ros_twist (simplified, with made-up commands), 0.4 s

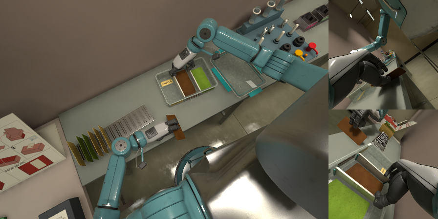R 515 -11 50, 0 -4 -100, 2 100 -4, 36, tips 15 12 112, 15 82 113, 6 44 74. L 293 133 46, 4 -64 -76, -13 75 -64, 15, tips 15 -32 125, 21 -62 126, 4 -62 125. Base. Camera 134 204 786, 32 -9 -94, -40 -91 -5

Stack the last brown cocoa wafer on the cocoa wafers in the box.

right_twist: {linear: {x: 0.000, y: 0.000, z: 0.057}, angular: {x: 0.00, y: 0.00, z: 0.00}}
right_gripper: {position: 0.036}
right_thumb: {thumb_x: 0.000, thumb_y: 0.000, thumb_z: 0.000}
right_index: {index_x: 0.000, index_y: 0.000, index_z: 0.000}
right_middle: {middle_x: 0.000, middle_y: 0.000, middle_z: 0.000}
left_twist: {linear: {x: 0.000, y: 0.000, z: 0.000}, angular: {x: 0.00, y: 0.00, z: 0.00}}
left_gripper: {position: 0.015}
left_thumb: {thumb_x: 0.000, thumb_y: 0.000, thumb_z: 0.000}
left_index: {index_x: 0.000, index_y: 0.000, index_z: 0.000}
left_middle: {middle_x: 0.000, middle_y: 0.000, middle_z: 0.000}
cmd_vel: {linear: {x: 0.000, y: 0.000}, angular: {z: 0.000}}
